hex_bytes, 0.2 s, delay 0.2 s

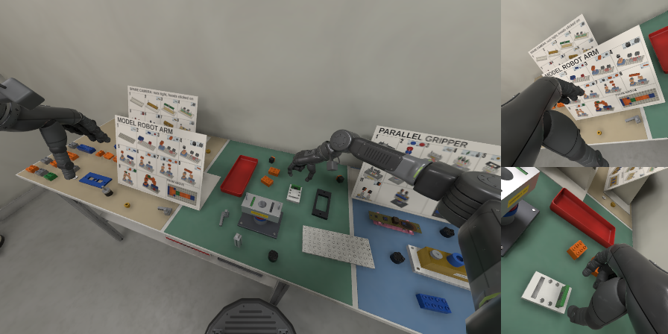R 196 535 479, 0 100 -1, -91 0 42, 32, tips 15 14 124, 15 80 125, 6 43 74, -10 40 66, -21 39 60. L -359 258 298, 0 100 0, 0 0 -100, 96, tips 15 12 123, 21 -106 124, 4 -106 125, -13 -107 122, -28 -104 102. Base. Head 0 45. Camera 1468, 0 71 71, 100 0 0

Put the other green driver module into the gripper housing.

8018018018008027F7A968008008008008008008008008008008008008008008007FE8047FF800800800000800800800800800800800800800800800800800800800800800800800800
